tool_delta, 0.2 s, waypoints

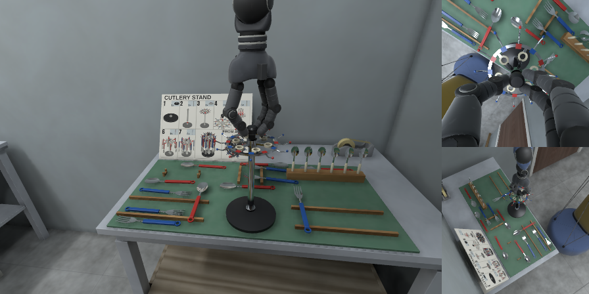R 67 209 523, 1 100 0, 93 0 38, 19, tips 0 -22 177, 15 22 179, -15 18 178. Base. Camera 504, -2 44 90, 100 5 0

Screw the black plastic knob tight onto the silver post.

R501500499500500548485t500511496i500489496m500492497 B500500500
